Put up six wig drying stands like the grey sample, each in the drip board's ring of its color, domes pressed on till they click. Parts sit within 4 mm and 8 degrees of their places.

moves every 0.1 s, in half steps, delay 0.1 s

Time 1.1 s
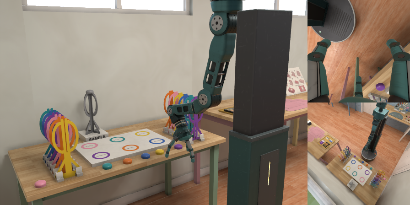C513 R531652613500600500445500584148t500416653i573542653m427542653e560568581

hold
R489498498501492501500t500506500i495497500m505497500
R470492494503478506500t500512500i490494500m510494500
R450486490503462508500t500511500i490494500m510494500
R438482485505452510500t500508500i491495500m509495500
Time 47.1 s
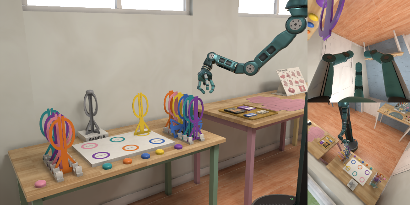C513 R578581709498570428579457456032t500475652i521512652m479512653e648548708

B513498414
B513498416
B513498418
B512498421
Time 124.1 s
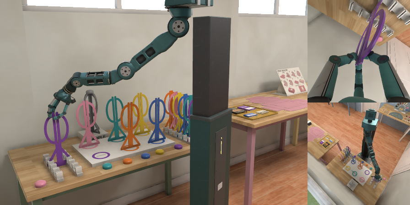C513 R357598622453582468555499417011t500488653i513507652m488507653e459538626

R503500501t500501500i495497500m500500499
R500500500t500507496i493496496m508495495
Rt500517489i481489486m521488486
Rt500526483i472484476m529483477
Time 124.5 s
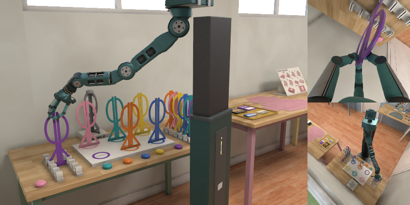C513 R357597622452582468556500417005t500489653i509505652m490506651e459539625

Rt500528481i473484477m528484477
Ri475485479m526485478
Ri476486480m525485479
Ri477486480m525484479
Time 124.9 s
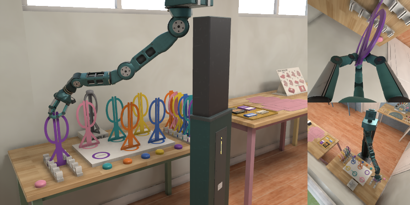C513 R357597622452582468555500417000t500489653i506503649m494504650e459539625

Ri477485480m525484479
R500490500i477485480m524484479
R502470499i477485481m524484479
R502452499i477485481m524484479
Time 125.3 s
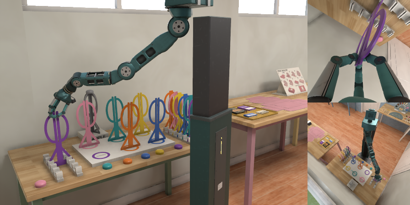C513 R357595622452582468555500417000t500489653i506504649m494504650e460539625

R502444499t500527482i474485478m527484477
R507446503
R514450508
R532462518
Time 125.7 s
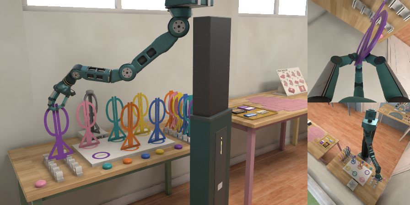C513 R358584623452582468555500417000t500489653i506503649m494503650e462541626

R554472528501500497500
R579484539
R595488546501500497500
R609500549502500496500
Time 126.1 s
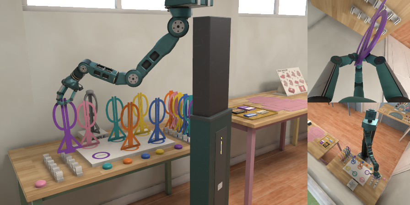C513 R373580630453583469555500417000t500489653i506503650m494503650e473552629

R613514549503498493500
R614526546505498492500
R611530546506500490500
R605528542506500487500
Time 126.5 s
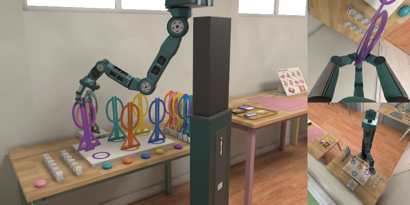C513 R396584640456585472555501417000t500489653i506503650m494503650e490563631

R591526536509500483500
R568524527510500485500
R542524517507500489500
R521518508505500492500t500528481
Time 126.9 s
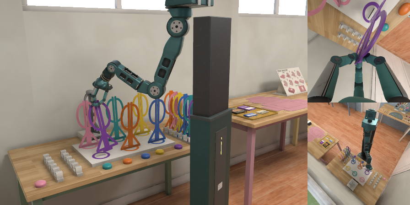C513 R411589646464590477555500417000t500489653i505503649m495503650e499566631

R508510502
hold
hold
hold
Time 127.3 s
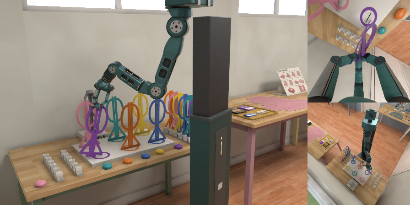C513 R412590646466591478555500417000t500489653i505503649m495503650e499567631

hold
hold
R500498500512498486500
R500496500523496472500
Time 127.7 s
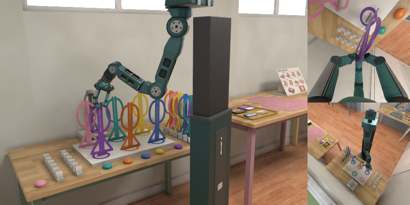C513 R412590646469593480556500417000t500489653i505503649m495503650e498566631

R497494499529494466500
R496498498530496468500
R494508494520498479500
R493518492
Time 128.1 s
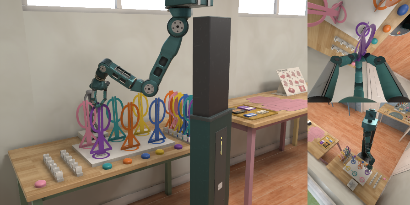C513 R412590646490599497558504419000t500489653i505503649m495503650e488562628

R489516493
R483508491
R477504488
R471504487
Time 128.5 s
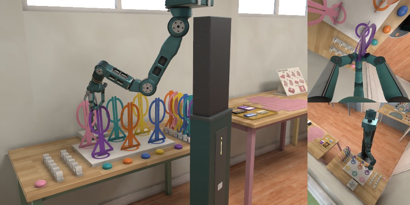C513 R409592644490599498558504419000t500489653i505503649m495503650e486561627

R468502486
R468502486
R468502486
R470502488
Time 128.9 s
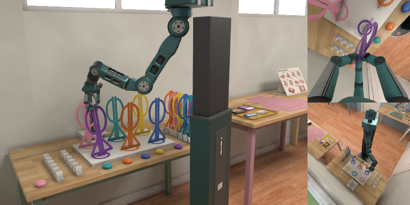C513 R402593641491600498559504419000t500489653i505503649m494503650e481558626

R470500488
R476500491499500503500
R512500509493500511500
R555500530487500522500
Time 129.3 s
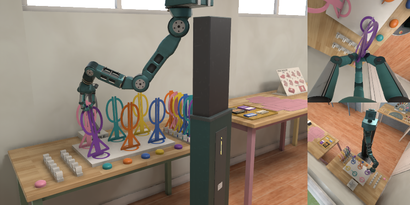C513 R399593640488599496558504419000t500489653i505503649m494503650e479557626

R575502539484500524500
R569506533486500520500
R545514517493500511500
R522522498500498504500
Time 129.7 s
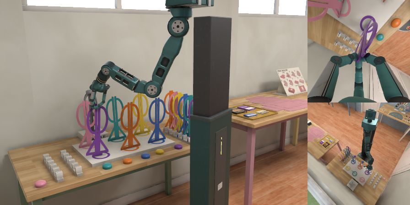C513 R411592646473596488558506419000t500489653i505503649m494503650e495565630

R511526487505500501500
R510528485504500500500i476486479
R510528489
R508526498500500496500t500528482
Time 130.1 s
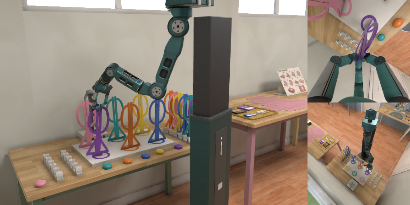C513 R412592643470595491558510419000t500489652i505503648m494503650e499567628

hold
hold
R501514502
R503502501
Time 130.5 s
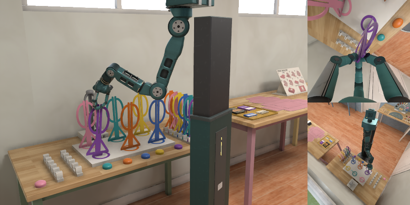C513 R413592643470595491558510419000t500489652i505503648m494503650e499567628

R501490502
R501480502501500497500
R500480504503500493500
R500488507504500488500
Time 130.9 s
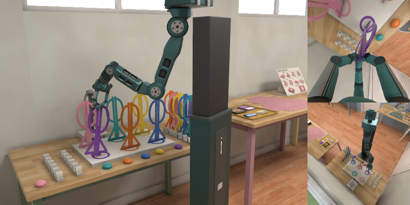C513 R413589644473596492558509419000t500489653i505503649m494503650e497566628

R499496505505500485500
R497496507505500485500
R498498508506500483500
R496498509505500485500
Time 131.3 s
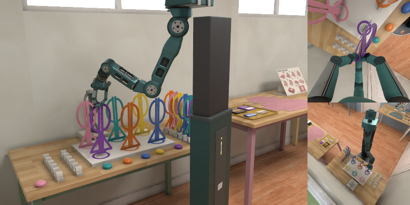C513 R413589646484599495559505419000t500489653i505503649m494503650e491563629

R499498505504500488500
R500498504
R500498500502500496500
hold
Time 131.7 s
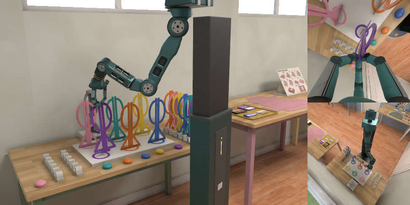C513 R413589647490599498559504419000t500489653i505503649m494503650e488562629

R500500500
hold
hold
hold
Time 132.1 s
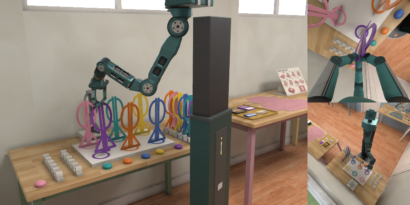C513 R413589647490600498559504419000t500489653i505503649m494503650e487562628

R496504498504502495500
R491506493510502489500
R488508491512502486500
R488510491511502487500
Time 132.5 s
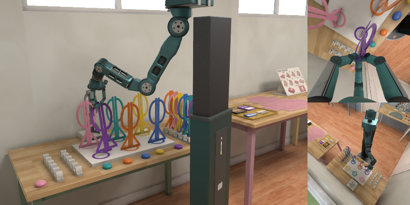C513 R411590646496600503558505419000t500489653i505503649m494503650e484560627

R488516491507502491500
R489520490
R488516491
R485510490
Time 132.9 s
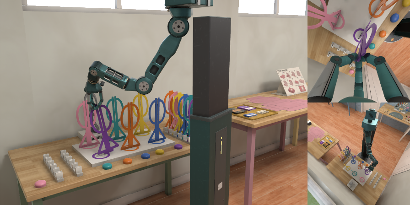C513 R409593644500600506558505418000t500489653i505503649m494503650e481558625

R477502488
R471502487
R468502486
R468502486
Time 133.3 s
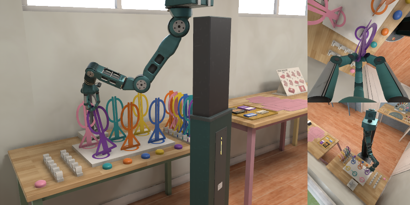C513 R404594641500600506558505419000t500489653i505503649m494503650e477555624

R470500488
R470500488
R470500488
R476500491
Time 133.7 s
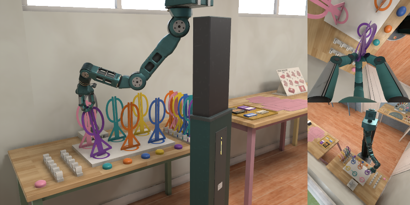C513 R397594639501600506558505418000t500489653i505503649m494503650e472551623

R512498509494500510500
R554496528487500522500
R575498539484500524500
R567498534487500522500
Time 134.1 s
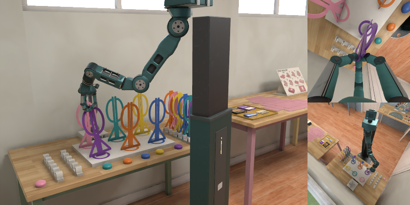C513 R404594642489599499557505418000t500489653i505503649m494503650e483559627

R542506517494498513500
R520512498501500506500
R507514484505500501500
R506512483505500501500
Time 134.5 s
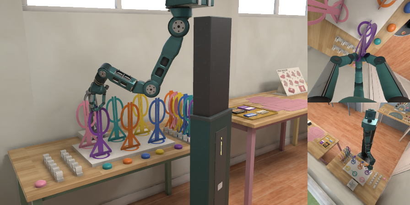C513 R410595644483598498557508418000t500489653i505503649m494503650e492564627

hold
R506500499501500502500
hold
hold
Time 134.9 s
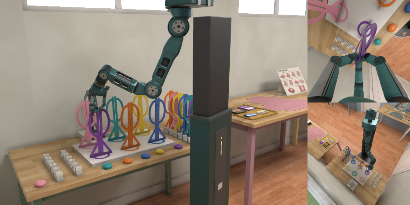C513 R411596642482598500557510419000t500489653i505503649m494503650e493565626

hold
hold
R499502498
R499502498
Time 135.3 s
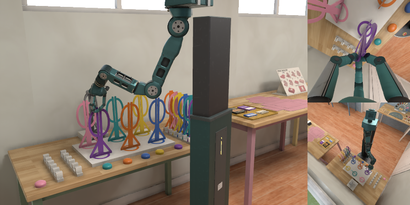C513 R411596642482598500557510419000t500489653i505503649m494503650e493564626

hold
hold
R501502497t500522487i481489485m520488484
R502500496t500508496i493496495m508496495
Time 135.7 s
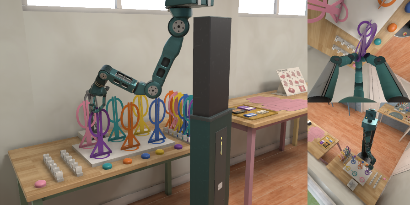C513 R411596642482598500557510419000t500489653i505503649m494503650e493564626

Rt500499500i501500500m499500500
Rt500499500
Rt500499500i501501500m499501500
Rt500499499i501501499m499501499
Rt500495499i505503500m495503500
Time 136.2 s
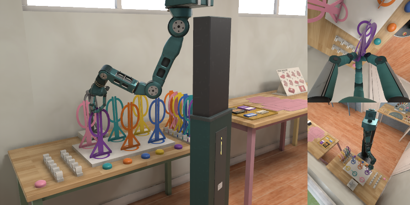C513 R411596642482598499557510419005t500485653i507504649m492505650e493565626

Rt500492499i510506502m492505501
Rt500494500i510506503m492505502
R501498502t500498500i506503502
Rm497502501
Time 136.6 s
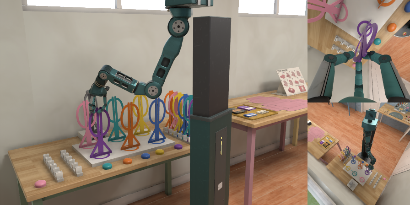C513 R411596642482598499557510419023t500478652i517510651m484509651e493565626

Ri501500501m498501501
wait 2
R504478500
R507458500498502501500
R510448506495510508500
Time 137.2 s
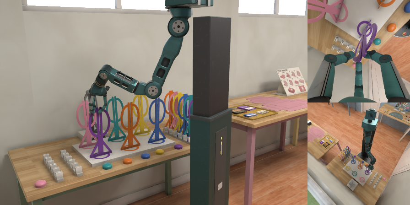C513 R412593642482598499557510418025t500479652i518510652m482510652e493564626

R514454512490520515500
R518464519485534525500
R518474526479544536500
R521480532477548539500
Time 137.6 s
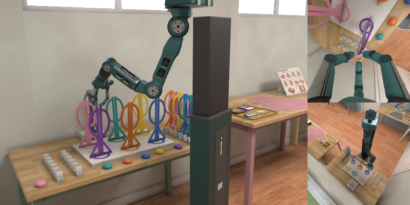C513 R414584644468595496540510409025t500479652i518510652m482510652e498566627

R523482535475550540500
R526484536475550540500
R527488537475550540500
R530490538475548540500
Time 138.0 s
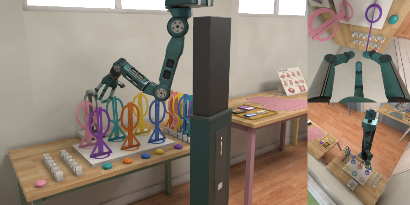C513 R418580652440580497504499400025t500479652i518510652m482510652e510570628

R532492542475548540500
R535492542475550540500
R535492542475550540500
R535492542476548542500
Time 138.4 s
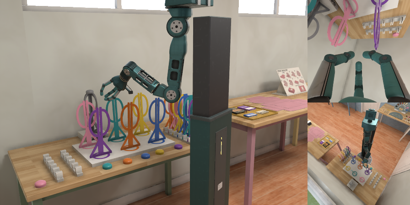C513 R425578661420560509473478406025t500479652i518510652m482510652e524571626

R533492543476548542500
R535492542476548542500
R535490542477548544500
R536490544477548544500
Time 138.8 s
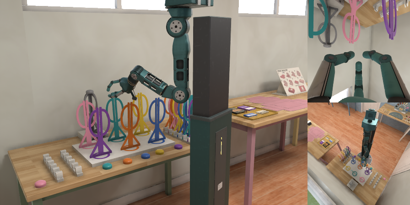C513 R431576670412538529455452425025t500479652i518510652m482510652e534571623

R536490544477548544500
R537490543477548544500
R539488542476546545500
R539488542477546547500
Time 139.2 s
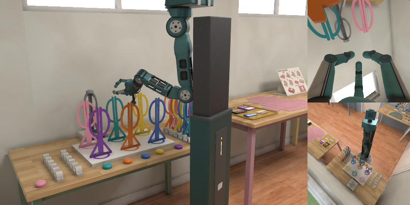C513 R439573680418517554453427451025t500479652i518510652m482510652e539570621

R540490544477546547500
R542492543478546546500
R542492543479546547500
R543496542479546547500
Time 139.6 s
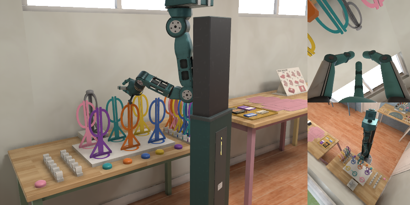C513 R448570689436503577469408478025t500479652i518510652m482510652e540570621

R544500543482546548500
R546504545482546548500
R547506547483546550500
R548508546485546549500
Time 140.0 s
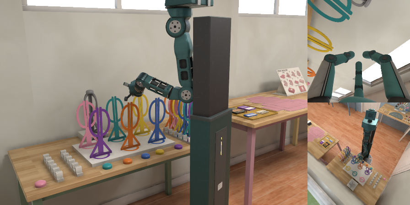C513 R458570699464497593498400496025t500479652i518510652m482510652e538570621

R548512546487546548500
R549514547488546549500
R552516548488548549500
R551518546488546549500
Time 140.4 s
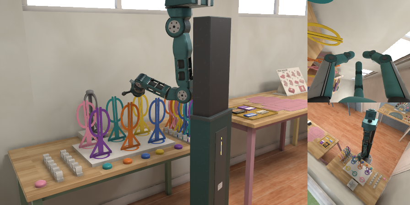C513 R469573709497499600533405500025t500479652i518510652m482510652e533571622

R551518546489546548500
R551520546489548548500
R554520547490548550500
R553520545492548549500
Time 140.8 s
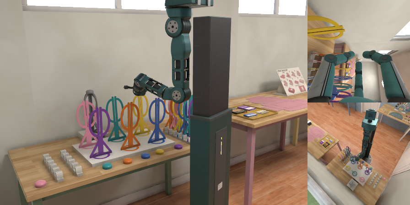C513 R481577718529512595562422491025t500479652i518510652m482510652e527571625

R553518545492546549500
R552518544492546549500
R553518543492546549500
R552518541492546549500
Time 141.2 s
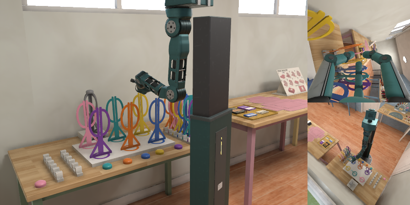C513 R493582727551531580579446470025t500479652i518510652m482510652e521571631

R552518541492546549500
R552520541492546549500
R553520543493546551500
R555520542495548550500
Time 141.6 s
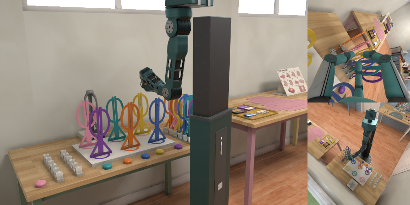C513 R504587735559555559579473446025t500479652i518510652m482510652e518569640

R554520540494546548500
R549518536495542543500
R545516532496536537500
R536514525498526527500
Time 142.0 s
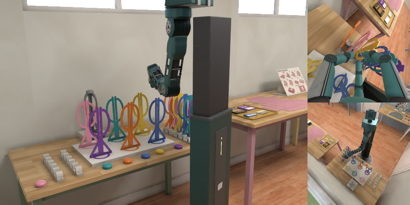C513 R514591743553576538564494423025t500479652i518510652m482510652e518567650

R526512517499516517500
R512508509500508507500
hold
R500500500
